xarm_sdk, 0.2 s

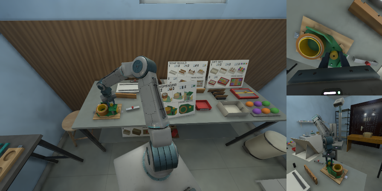R 582 144 88, 1 -1 -100, 13 -99 1, 33. Base. Head -25 46. Camera -3 116 732, 63 -29 -72, -42 -91 0
arm.set_servo_cartesian([581.8, 144.3, 88.0, 179.4, -0.3, 7.2])
arm.set_gripper_position(257)
base.move(0.0, 0.0, 0.0)
head.move(-25.1, 45.9)

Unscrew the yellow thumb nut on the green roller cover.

arm.set_servo_cartesian([581.6, 144.2, 87.9, 179.8, -0.6, -4.3])
base.move(-0.2, 0.0, 0.0)
head.move(-25.2, 45.9)
